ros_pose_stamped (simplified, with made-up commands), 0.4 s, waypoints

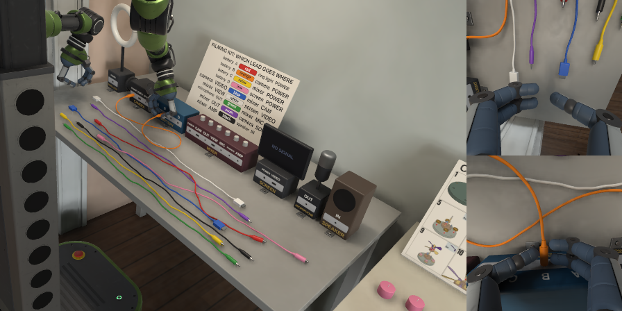R 436 69 30, -8 7 -99, -7 99 7, 14, tips 0 -16 129, 12 15 130, -12 15 130. L 262 325 78, 13 1 -99, -99 3 -13, 15, tips 0 16 129, 12 -16 131, -12 -16 131. Base. Camera -515 -981 742, 70 51 -50, 66 -73 18
right_pose: {position: {x: 0.4359, y: 0.0688, z: 0.0298}, orientation: {x: 0.036, y: -0.998, z: -0.036, w: 0.036}}
right_gripper: {position: 0.0144}
right_thumb: {thumb_x: 0.0000, thumb_y: -0.0162, thumb_z: 0.1290}
right_index: {index_x: 0.0115, index_y: 0.0154, index_z: 0.1305}
right_middle: {middle_x: -0.0115, middle_y: 0.0152, middle_z: 0.1302}
left_pose: {position: {x: 0.2625, y: 0.3247, z: 0.0783}, orientation: {x: -0.696, y: 0.715, z: -0.042, w: 0.052}}
left_gripper: {position: 0.0152}
left_thumb: {thumb_x: 0.0000, thumb_y: 0.0165, thumb_z: 0.1294}
left_index: {index_x: 0.0115, index_y: -0.0158, index_z: 0.1307}
left_middle: {middle_x: -0.0115, middle_y: -0.0158, middle_z: 0.1309}
base: {forward: 0.0000, left: 0.0000, turn_left: 0.000}

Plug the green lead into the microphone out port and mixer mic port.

right_pose: {position: {x: 0.4226, y: 0.0638, z: 0.0510}, orientation: {x: 0.036, y: -0.998, z: -0.036, w: 0.036}}
right_gripper: {position: 0.0158}
right_thumb: {thumb_x: 0.0000, thumb_y: -0.0172, thumb_z: 0.1290}
right_index: {index_x: 0.0115, index_y: 0.0164, index_z: 0.1305}
right_middle: {middle_x: -0.0115, middle_y: 0.0162, middle_z: 0.1302}
left_pose: {position: {x: 0.1957, y: 0.3689, z: 0.0587}, orientation: {x: -0.704, y: 0.710, z: -0.009, w: 0.009}}
left_gripper: {position: 0.0150}
left_thumb: {thumb_x: 0.0000, thumb_y: 0.0164, thumb_z: 0.1294}
left_index: {index_x: 0.0115, index_y: -0.0157, index_z: 0.1308}
left_middle: {middle_x: -0.0115, middle_y: -0.0156, middle_z: 0.1310}
base: {forward: 0.0001, left: 0.0000, turn_left: 0.000}
